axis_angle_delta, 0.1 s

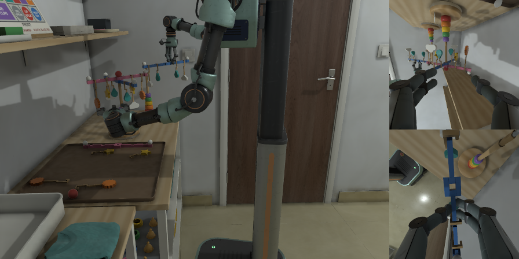R 484 -641 1175, 0 2 -100, 79 -62 -1, 2, tips 0 -10 145, 12 9 147, -12 9 146. L 555 48 1056, 48 -88 1, 87 48 2, 64, tips 0 41 145, 12 -40 146, -12 -40 147. Base. Camera -51 1207 1390, 20 -92 -33, -98 -21 -2

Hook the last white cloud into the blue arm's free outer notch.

right position: 0.0 0.0 0.0; rotation: 0.52 -0.86 0.01 0.1; gripper: 0.0; thumb: 0.0 2.5 -1.4; index: 0.0 -2.0 -1.0; middle: 0.0 -2.0 -1.1
left position: 0.0 0.0 0.0; rotation: -0.30 0.95 0.01 0.1; gripper: 6.5; thumb: 0.0 0.0 0.0; index: 0.0 0.0 0.0; middle: 0.0 -0.1 0.0
base: 0.6 -0.5 1.4
